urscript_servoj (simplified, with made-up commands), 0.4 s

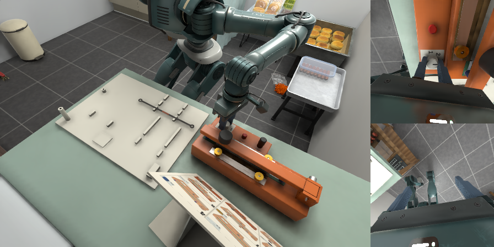R joints 147 48 -115 109 -50 98 -125, 356 -216 268, 0 0 -100, 0 -100 0, 110. L joints 81 126 -83 119 -86 88 -90, 178 551 57, 0 1 -100, 99 14 0, 27. Torso joints 249. Base. Camera 519 800 561, -36 -50 -79, -83 55 2
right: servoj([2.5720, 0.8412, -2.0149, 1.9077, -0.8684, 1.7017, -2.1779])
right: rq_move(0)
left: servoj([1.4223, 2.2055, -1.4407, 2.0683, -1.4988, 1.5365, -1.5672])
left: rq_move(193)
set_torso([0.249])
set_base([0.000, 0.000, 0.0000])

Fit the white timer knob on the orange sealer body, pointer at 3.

right: servoj([2.5711, 0.8299, -2.0127, 1.8984, -0.8642, 1.7042, -2.1769])
left: servoj([1.4181, 2.1983, -1.4826, 2.0623, -1.5128, 1.5020, -1.5697])
left: rq_move(254)
set_torso([0.247])
